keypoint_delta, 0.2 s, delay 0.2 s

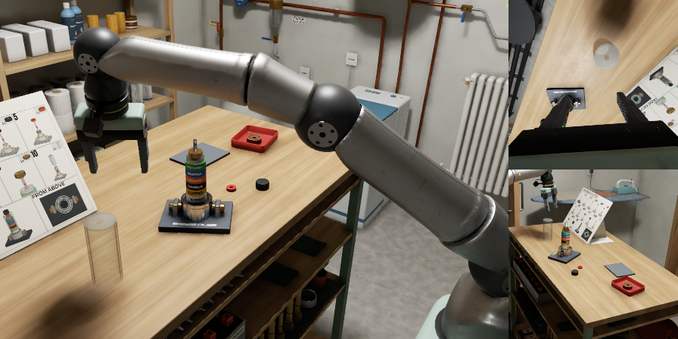R -235 425 823, -1 98 21, -100 0 -6, 80. Camera 651, 1 46 89, 100 -3 0

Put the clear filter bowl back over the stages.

R475542451489497522492496497
